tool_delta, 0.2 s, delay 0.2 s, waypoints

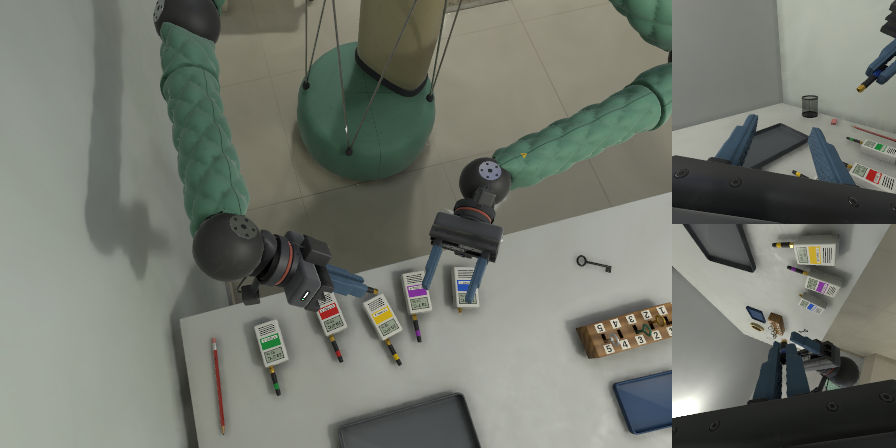R 32 688 136, 80 59 -12, -28 54 79, 7. L 183 742 143, -39 -6 -92, -89 29 36, 60. Camera 923, 0 95 32, 100 0 0

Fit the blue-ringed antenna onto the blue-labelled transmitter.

R501502491500500417493 L466486477515463474501
